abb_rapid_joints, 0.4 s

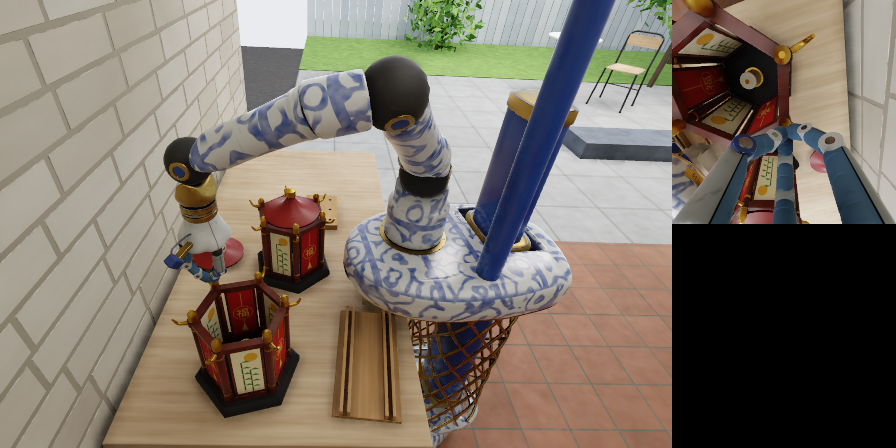R joints -57 44 -61 100 42 63 37, 514 116 227, 0 -1 -100, 57 -82 1, 0, tips 0 -3 147, 9 7 147, -7 6 148. Torso joints 591. Base. Camera 387 682 765, -16 -79 -60, -99 16 4
MoveAbsJ [-57.3,43.8,-61.1,100.0,42.1,62.5,37.2], vmax, fine, tool0;
g_MoveTo 0.0;
Set_thumb [0.0,-2.7,146.5];
Set_index [8.7,6.5,147.3];
Set_middle [-6.6,5.8,148.0];
Set_torso [590.7];
Set_base [0.0,0.0,0.0];

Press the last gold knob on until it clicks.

MoveAbsJ [-58.3,47.6,-60.9,90.0,42.9,68.7,44.2], vmax, fine, tool0;
Set_thumb [0.0,-2.2,145.9];
Set_index [4.4,2.4,144.9];
Set_middle [-1.6,0.8,145.0];
Set_torso [592.0];
